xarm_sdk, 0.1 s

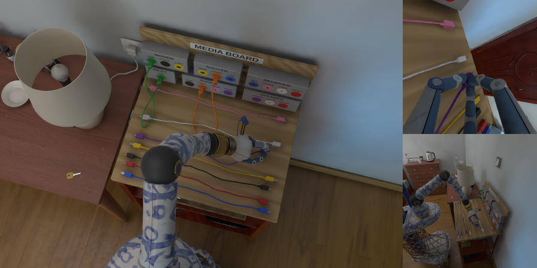R 552 -261 844, 20 -78 -60, -79 -49 37, 7, tips 0 -15 146, 5 3 142, -11 8 146. Base. Camera 92 -105 2248, 33 4 -94, 12 -99 0
arm.set_servo_cartesian([551.8, -260.9, 843.9, 148.1, -45.3, -34.1])
arm.set_gripper_position(39)
arm.move_thumb(0.0, -14.7, 146.0)
arm.move_index(4.9, 2.6, 142.5)
arm.move_middle(-11.1, 7.8, 146.1)
base.move(0.0, 0.0, 0.0)

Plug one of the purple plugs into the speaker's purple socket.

arm.set_servo_cartesian([575.4, -250.3, 845.8, 147.3, -46.3, -20.0])
arm.set_gripper_position(0)
arm.move_thumb(0.0, -7.0, 142.3)
arm.move_index(2.5, 1.1, 141.0)
arm.move_middle(-2.6, -2.7, 139.5)
